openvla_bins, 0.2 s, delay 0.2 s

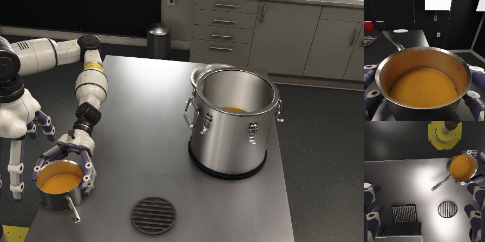R -443 115 1136, -5 77 64, 11 -63 77, 202, tips 29 -117 235, 29 116 235, -29 116 235, -29 -116 235. L -479 249 1591, -20 83 -53, -98 -16 11, 168, tips 29 94 234, 29 -100 235, -29 -97 234, -29 94 234. Camera 1294, 5 -77 -64

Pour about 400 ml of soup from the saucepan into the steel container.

128 128 128 128 128 128 255 128 128 128 128 128 128 128 128 128 128 128 128 128 128 128 128 128 128 185 128 110 128 128 154 129 128 153 129 128 102 128
